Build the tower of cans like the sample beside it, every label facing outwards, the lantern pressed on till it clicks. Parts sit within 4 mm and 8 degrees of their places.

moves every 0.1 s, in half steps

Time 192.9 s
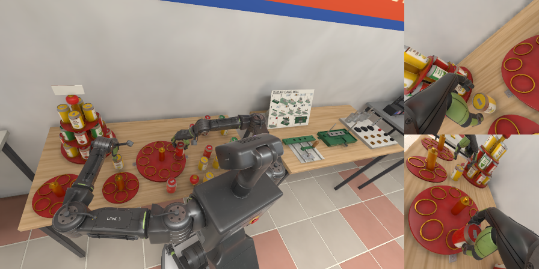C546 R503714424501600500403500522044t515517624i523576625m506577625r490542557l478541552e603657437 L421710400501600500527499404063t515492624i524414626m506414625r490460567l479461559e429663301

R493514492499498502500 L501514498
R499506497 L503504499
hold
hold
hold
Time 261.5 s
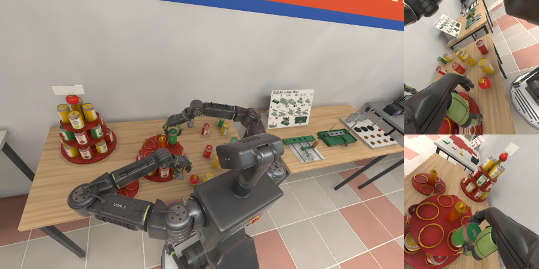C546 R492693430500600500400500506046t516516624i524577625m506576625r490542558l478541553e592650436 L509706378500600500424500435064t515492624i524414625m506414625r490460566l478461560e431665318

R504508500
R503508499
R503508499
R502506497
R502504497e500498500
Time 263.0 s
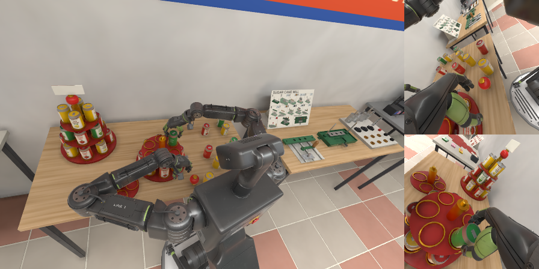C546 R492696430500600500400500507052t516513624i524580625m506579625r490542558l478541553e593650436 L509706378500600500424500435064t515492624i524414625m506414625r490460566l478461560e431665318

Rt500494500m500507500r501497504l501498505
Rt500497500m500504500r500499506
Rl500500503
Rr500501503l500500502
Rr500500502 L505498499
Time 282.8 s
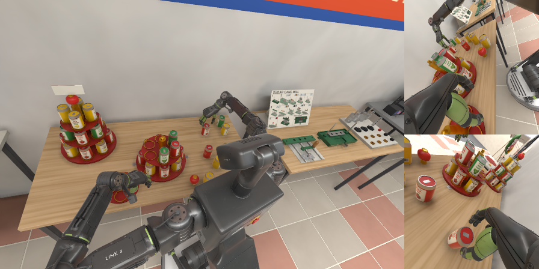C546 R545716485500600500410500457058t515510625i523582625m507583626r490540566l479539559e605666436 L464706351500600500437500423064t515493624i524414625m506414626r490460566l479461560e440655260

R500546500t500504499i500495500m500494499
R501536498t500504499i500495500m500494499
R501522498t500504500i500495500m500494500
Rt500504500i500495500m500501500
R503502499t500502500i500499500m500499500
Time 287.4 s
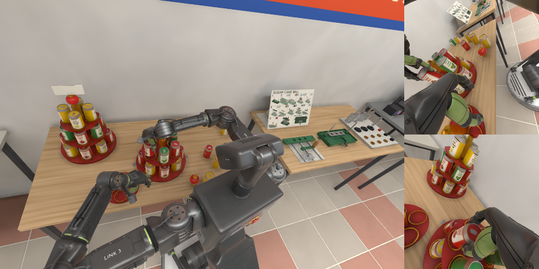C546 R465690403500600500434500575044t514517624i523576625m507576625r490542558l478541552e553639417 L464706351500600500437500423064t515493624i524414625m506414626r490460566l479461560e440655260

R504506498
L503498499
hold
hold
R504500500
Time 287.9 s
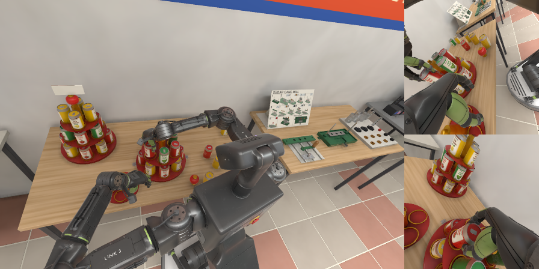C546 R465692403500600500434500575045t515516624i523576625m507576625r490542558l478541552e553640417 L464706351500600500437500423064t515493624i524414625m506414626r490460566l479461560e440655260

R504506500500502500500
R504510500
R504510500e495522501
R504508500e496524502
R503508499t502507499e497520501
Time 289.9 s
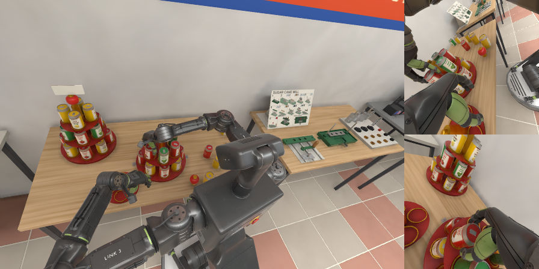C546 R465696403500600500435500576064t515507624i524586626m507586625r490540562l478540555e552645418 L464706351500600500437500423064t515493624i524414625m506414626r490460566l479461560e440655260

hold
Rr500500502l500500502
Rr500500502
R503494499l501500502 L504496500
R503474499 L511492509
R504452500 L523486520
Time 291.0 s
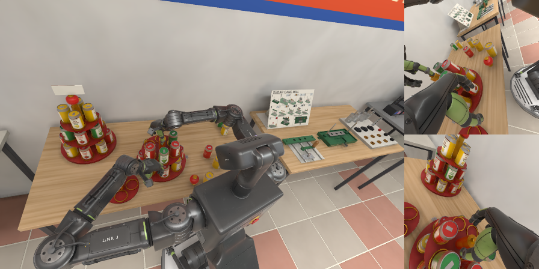C546 R475683413500600500432500574063t515508624i524586626m507586625r490540566l478539559e562640424 L478698365500600500436500423064t515493624i524414625m506414626r490460566l479461560e432658278

R578498573500494500500e588504544 L557468554e481494588
R580498574500492500500e592508540 L555468553502502501500
R580498574500492500500l501500500 L555470553
R578500573500494500500 L559476553500502500500
R577506575500494500500 L558482555
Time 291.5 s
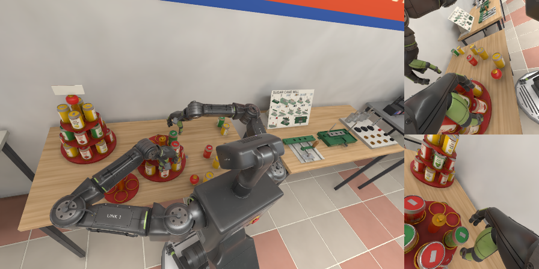C546 R496683433500600500428500569063t515508624i524586626m507586625r490540566l479539560e587642434 L493691380500600499434500425064t515493624i524414625m506414626r490460566l479461560e428656304

R579512576500494500500 L559488558
R578518573500494500500e587522509 L560494556502502501500
R578522573500494500500e581520503 L560498556
R576522572500492500500e577520499 L560500556
R576522572500492500500e577522494 L560502556500502500500
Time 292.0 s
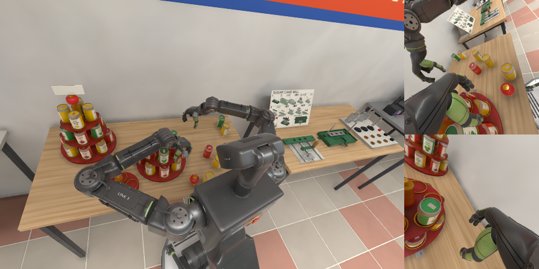C546 R516689453500600500423500564063t515508624i524586626m507586625r490540566l479539560e610648436 L509690396500600500433499425064t515493624i524414625m506414626r490460566l479461560e434654329

R576522572502494501500e570522492 L558504555
R576522572502494501500e562522490 L556510555
R574522571500494500500e556518487 L555516553503502499500
R574522571500494500500 L555522553e543510565
R574520571500494500500 L555522553e546506559
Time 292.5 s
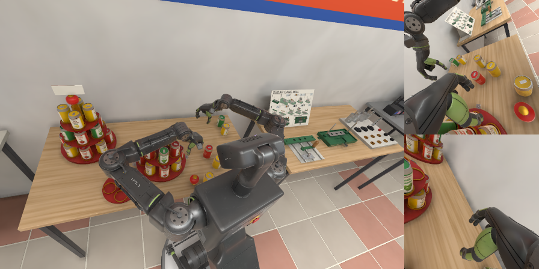C546 R536695473500600500420500559063t515508624i524586626m507586625r490540566l479539560e627653433 L524694411500600499432500427064t515493624i524414625m506414626r490460566l479461560e444655349

R574520571502494501500 L553522552e547508558
R574526571501494498500 L554528550500502500500e551514555
R573520573503492499500 L553524552
R573520570502492501500 L553526552503502499500
R575520569500494500500 L553524552503502499500
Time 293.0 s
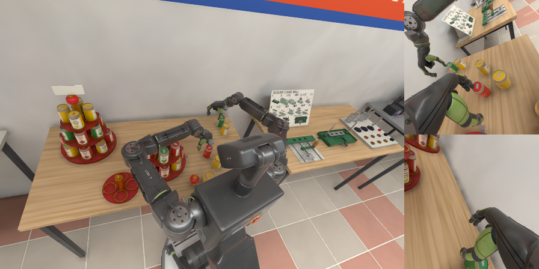C546 R556702494499600500416500554063t515508624i524586626m507586625r490540566l479539560e633657430 L539702426500600499431500428064t515493624i524414625m506414626r490460566l479461560e459658364

R575522569501494498500 L552524549
R573522570503492499500 L547524543
R568522565503494499500 L537526536
R552524549501494498500 L524524523503502499500
R535524532 L513518510
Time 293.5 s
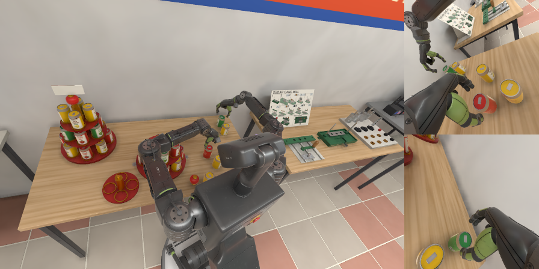C546 R573709511500600499413500549063t515508624i524586626m507586625r490540566l479539560e627661432 L549709436500600500430500428064t515493624i524414625m506414626r490460566l479461560e472662372

R519518516 L505512503
R509510505 L503508499500500500500
R503504499 L501502498
hold
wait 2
L499498497
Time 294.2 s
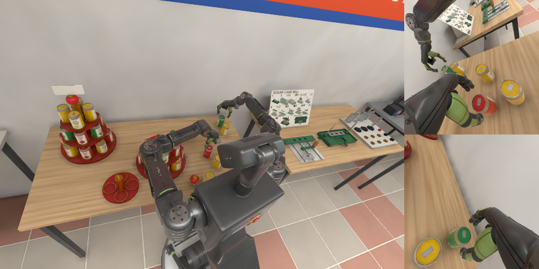C546 R575712513500600500413500549063t515508624i524586626m507586625r490540566l479539560e625663433 L550711437500600500430500429064t515493624i524414625m506414626r490460566l479461560e473664372

R499496495 L498498496
R497496494 L496498495
hold
hold
hold
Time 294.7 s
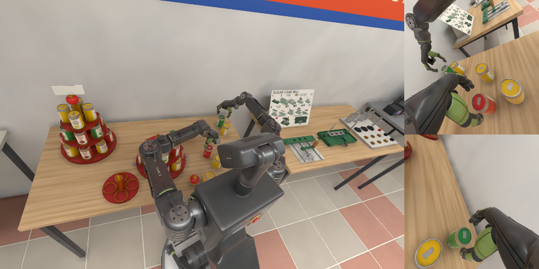C546 R575712512500600500413500549063t515508624i524586626m507586625r490540566l479539560e625663433 L549711437500600500430500429064t515493624i524414625m506414626r490460566l479461560e473664372

R499516497t500505500i500496500m499495500 L502514497t500495500i500505500m500505500e505500503
R497536498 L502532497
R497548498t500505500i500496500m500495500 L502540497t500495500i500505500m500505500
R497544498t500504500i500495500m500495500 L500540496t500496500i500505500m500505500
R499534497t500504500i500495500m500495500 L499530497t500496500i500505500m500506500
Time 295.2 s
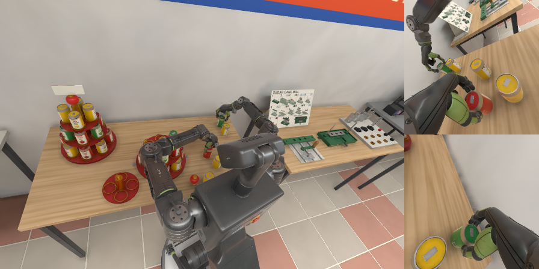C546 R574722512500600500413500549051t515514624i524580626m506579626r490540566l479539560e623667433 L550720436500600500430500429052t515487624i524421625m506420626r490460566l479461560e473667372

R500518496t500504500i500495500m500495500 L499516497t500496500i500505500m500506500
Rt500504500i500495500m500495500 Lt500501500i500505500m500506500
R500500496t499500500i500499500m500499500 Li500505500m500501500
Rt500505499i500498499m500498499r500500499l500500499 L499500497t500496500i500501500m500502499
Rt500508499i500497499m500497499r500500497l500500497 Lt501490499i500501500m500502499r500500497l500500498
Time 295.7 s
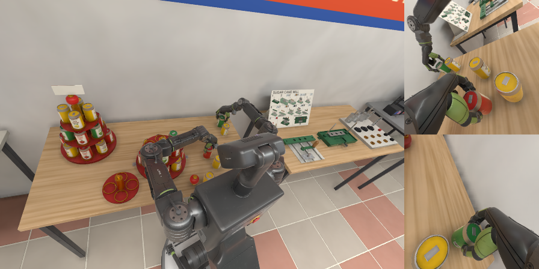C546 R574724512500600500413500549047t515515624i524577625m506576625r490540566l479539559e623669433 L550721436500600500430500429047t515488625i524426625m506425625r490460566l479461560e474669372

Rt501508499 Lm500503499
Ri500496500m500496499r500500497 Lt501490499i500502499m500504499r500500497l501500497
Rr500500497l501501498 Lt500492499i500503499m500505499r500500497l501500497
Rl501501498 Lr500500497
Ri499497500r500500497l501501498 Lr500500497l500500498
Rr500500497l500500498
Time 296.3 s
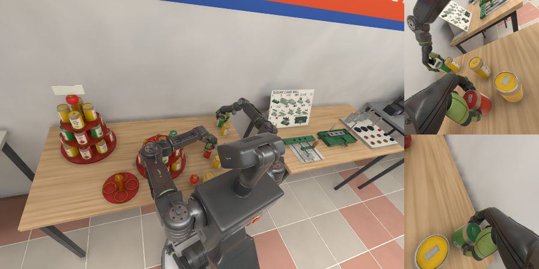C546 R574724512500600500413500549046t515515624i524576625m506576625r490540561l479540555e623669433 L550721436500600500430500429045t515485624i524425625m506425625r490460561l479461555e474669372

L499494497r500499498l500499498
Rr500501498l500501498 L499472497
L497444498500498500500
L488422497500486500500i499503500r499499499l500499499
Rr500501499 L476410498500474500500
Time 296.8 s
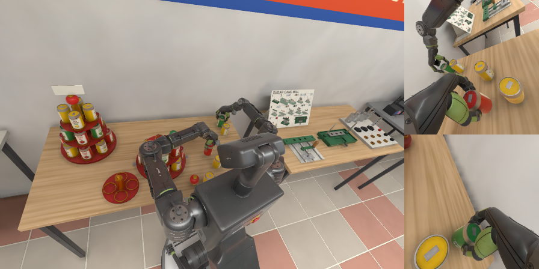C546 R574724512500600500413500549046t515515624i523576625m506576625r490541558l479541553e623669433 L549712436500600500433500426044t515485624i524425625m506425625r490459559l479460553e472664372

L457416498500466500500e474442489
L441428498500462500500
L432434497500462500500
L432434497500462500500
L432434497500460500500
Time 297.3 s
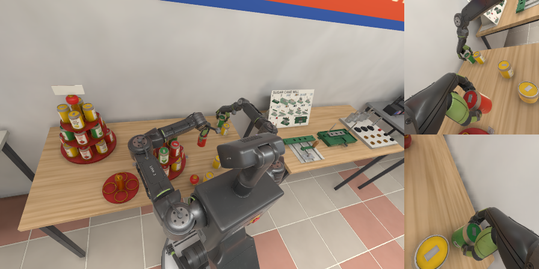C546 R574724512500600500413500549046t515515624i523576625m506576625r490542558l479541552e623669433 L534693436500600500462500408044t515485624i523426625m506425625r490458558l478459553e464651367

L432434497502460501500
L432434497501462503500
L432434497499462502500
L432434497500460500500e487456479
L432438497500460500500e492456482
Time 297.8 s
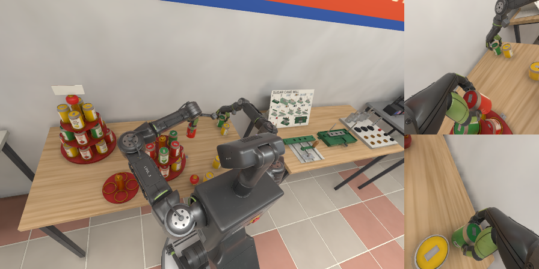C546 R574724512500600500413500549046t515515624i523576625m506576625r490542558l479541552e623669433 L516676436500600500498500400044t515485624i523426625m506425625r490458558l478459553e458640361

L428448497499460502500e490466481
L423462497500462500500e489476482
L416478497500462500500
L410490496499460502500
L408496495499462502500
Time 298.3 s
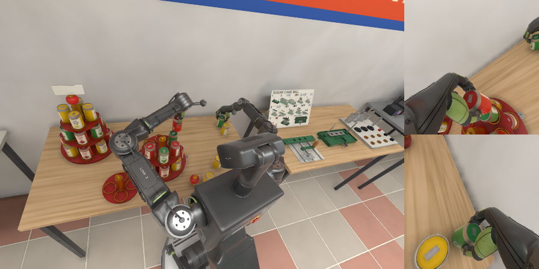C546 R574724512500600500413500549046t515515624i523576625m506576625r490542558l479541552e623669433 L494668436500600500534500406044t515485624i523426625m506425625r490458558l478459553e454634355

L410500496502462501500
L423514497502462501500
L439532497499462502500
L458554496499462502500e500516507
L474572497500462500500e505524515
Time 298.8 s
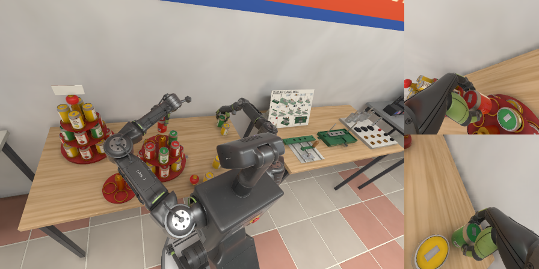C546 R574724512500600500413500549046t515515624i523576625m506576625r490542558l479541552e623669433 L476673436500600500562500422044t515484624i523426625m506425625r490458558l478459553e450637352

Re496494502 L489570496500470500500e505528515
L493556496500478500500
L495534497
L498520496502496501500
hold
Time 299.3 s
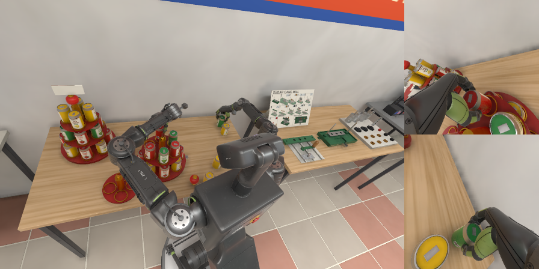C546 R574724512500600500413500549046t515515624i523576626m506576625r490542558l479541552e623668433 L473688436500600500577500436044t515484624i523426625m506425625r490458558l478459553e451642355

hold
L499496497
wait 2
L501500498
L501506498
L501510498
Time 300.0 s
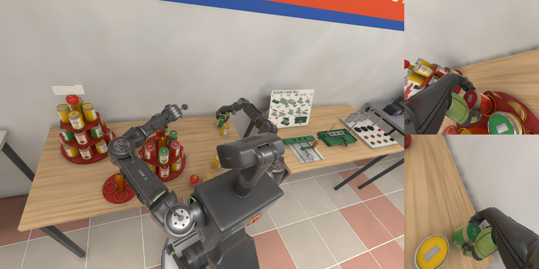C546 R574724512500600500413500549046t515516624i523576626m506576625r490542558l479541552e623668433 L474690436500600500577500437044t515484624i523426625m506425625r490458558l478459553e451643355

L501510498
L501510498
L499508497
L499506497
L499504497
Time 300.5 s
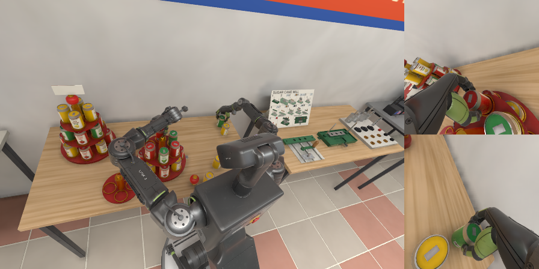C546 R574724512500600500413500549046t515516624i523576626m506576625r490542558l479541552e623668433 L474693437500600500577500437044t515484624i523426625m506425625r490458558l478459553e451645355

hold
hold
hold
R493476492 L499498497t499497500i500501500m500502500
R485452486 Lt499500500i500501500m500501500
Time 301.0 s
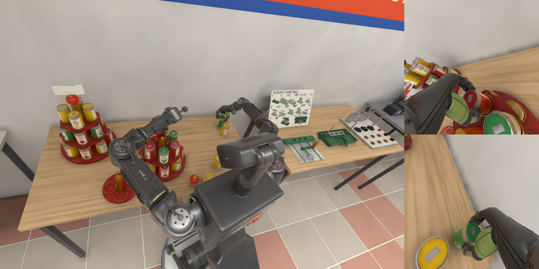C546 R573721512500600500413500549046t515516624i523577626m506576625r490542558l479541552e624667433 L474693437500600500577500437045t515485624i523426625m506425626r490458558l478459553e451645355

R463438469 Lt500502500i500498500m500498500
R439440450500502500500 L499494495t501504500i500495500m500496500
R425442438 L499482495t501509500i500488500m500488500r500500502l500500502
R420446435500502500500 L498466496500502500500i500490500m500490500r500500503l500501504
R418448434e500472500 L495448493500506500500t500504500i500494500r500500504
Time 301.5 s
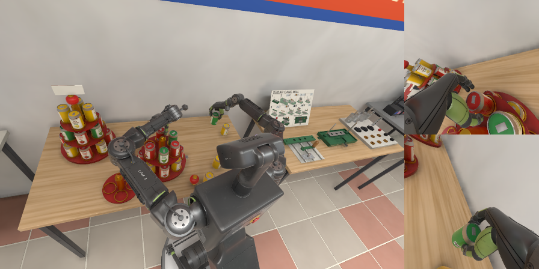C546 R556707498501600500414500551046t515515624i523577626m506576625r490542558l479541552e629661432 L474689436500600500577500436064t515494624i524415625m506414626r490459560l478460555e451644355

R418448434499502502500 L491438483500512500500m500499500r500500504l500500503
R416446433499504502500 L482442467500520500500t500498500l500500502e474472462
R418448434 L472458449500524500500r500500502e458482441
R416448433500502500500 L460478433500528500500r500500502l501500501e448498426
R416450433500502500500 L455496425498530499500l501500501e445512415
